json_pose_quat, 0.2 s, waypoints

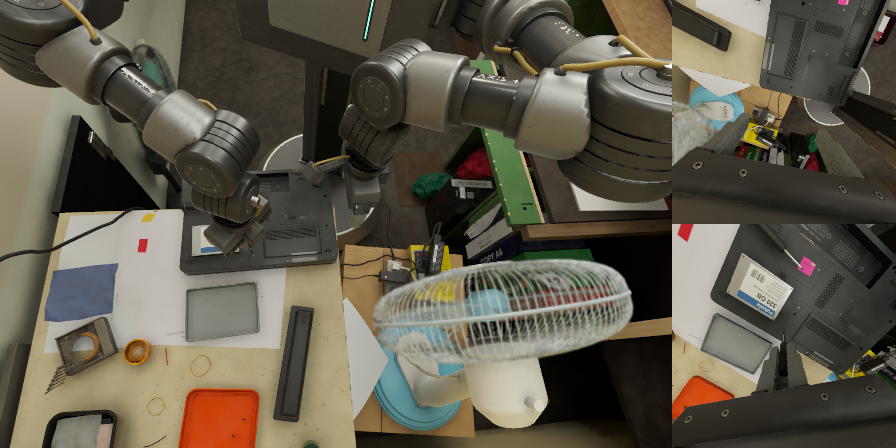R 497 -16 858, -1 0 -100, -95 32 1, 10. L 371 148 928, 0 -1 -100, -91 -42 0, 92. Base. Camera 681 157 1529, -38 -3 -92, -32 94 10
{"right": {"position": [0.497, -0.016, 0.858], "rotation": [0.001, 0.582, -0.813, -0.003], "gripper": 0.010}, "left": {"position": [0.371, 0.148, 0.928], "rotation": [0.003, 0.843, -0.538, 0.002], "gripper": 0.092}, "base": [0.000, 0.000, 0.000]}

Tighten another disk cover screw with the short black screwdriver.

{"right": {"position": [0.497, -0.017, 0.864], "rotation": [-0.002, 0.600, -0.800, 0.000], "gripper": 0.000}, "left": {"position": [0.371, 0.148, 0.927]}}
